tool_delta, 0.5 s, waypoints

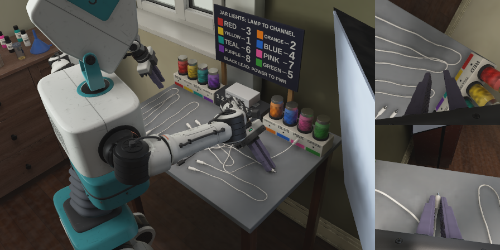R 211 1004 981, 49 71 -51, -72 0 -69, 11. L -199 909 1451, 31 92 24, 12 -29 95, 26. Base. Camera 1801, -5 62 78, 100 9 0

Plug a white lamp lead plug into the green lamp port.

R531496474503497495489 L500500500 B500500500
